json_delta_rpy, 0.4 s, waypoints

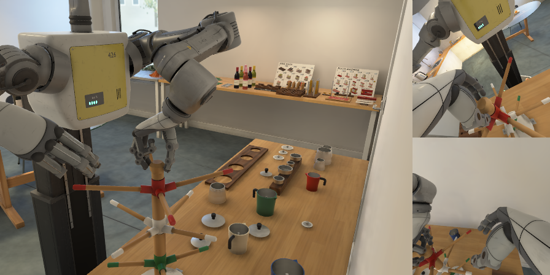R 465 -401 492, 5 64 -77, 100 -9 -1, 58, tips 13 14 134, 26 88 136, 7 88 135, -11 43 71. L 457 -169 395, 1 1 -100, 99 14 1, 40, tips 14 -20 134, 26 -78 135, 7 -76 135, -11 -46 60. Base. Camera 905 -744 727, -45 83 -34, 87 48 2

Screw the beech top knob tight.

{"right": {"position": {"x": -0.6, "y": -0.3, "z": -0.1}, "rotation": {"roll": 0.1, "pitch": 0.2, "yaw": 0.2}, "thumb": {"thumb_x": -0.5, "thumb_y": -0.8, "thumb_z": 0.0}, "index": {"index_x": 0.0, "index_y": 0.2, "index_z": 0.0}, "middle": {"middle_x": 0.0, "middle_y": 0.1, "middle_z": 0.0}, "ring": {"ring_x": 0.0, "ring_y": -0.2, "ring_z": -0.5}}, "left": {"position": {"x": -1.4, "y": -1.4, "z": -0.5}, "rotation": {"roll": -0.4, "pitch": 0.5, "yaw": 52.1}, "thumb": {"thumb_x": 0.0, "thumb_y": -1.4, "thumb_z": 0.0}, "index": {"index_x": 0.0, "index_y": -0.6, "index_z": 0.0}, "middle": {"middle_x": 0.0, "middle_y": -3.2, "middle_z": 0.0}, "ring": {"ring_x": 0.0, "ring_y": 1.3, "ring_z": 6.6}}}
